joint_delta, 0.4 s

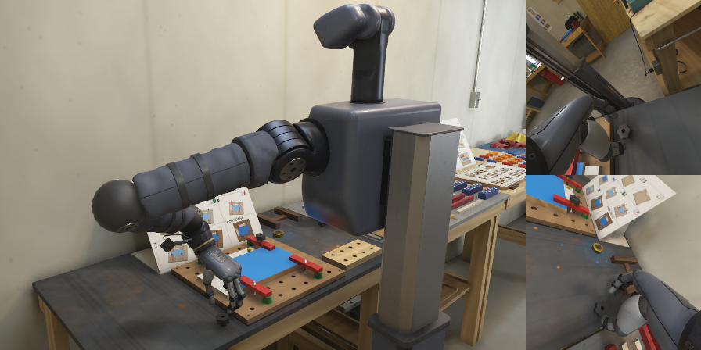R joints 39 58 -51 81 95 -53 -50, 545 -338 42, 0 1 -100, 58 81 1, 43, tips 15 18 124, 24 76 125, 6 76 125, -10 40 66, -21 39 60. L joints 32 78 -71 127 94 -78 -112, 203 296 38, 0 0 -100, 90 44 0, 43, tips 15 -18 124, 24 -76 125, 6 -76 126, -10 -41 66, -21 -39 59. Torso joints 790. Base. Camera -647 763 628, 79 -55 -26, -57 -82 0

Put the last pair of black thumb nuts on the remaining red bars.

R496485500472507493457501t500500500i500500500m500500500r500500500l500500499 L492490494489486507492501t500500500i500500500m500500500r500500500l500500500 B500500500
